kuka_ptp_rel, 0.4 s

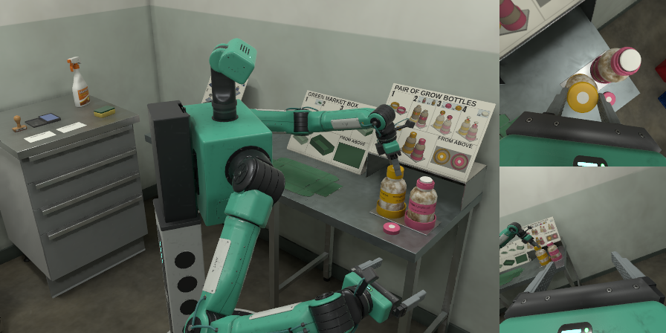R joints -36 27 82 117 122 -72 135, 272 -616 266, 94 32 -7, 31 -94 -12, 110. L joints 75 15 -66 87 -121 95 45, 673 -6 187, 31 -10 -94, -32 -95 0, 57. Torso joints 605. Base. Camera -286 -1327 968, 27 86 -44, 95 -31 -2

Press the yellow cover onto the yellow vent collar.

R: PTP_REL {A1 -0.03, A2 -0.09, A3 0.18, A4 0.05, A5 0.12, A6 -0.09, A7 -0.01}
L: PTP_REL {A1 0.69, A2 -0.08, A3 0.47, A4 0.02, A5 0.77, A6 0.76, A7 0.07}
L: GRIP(68.9)
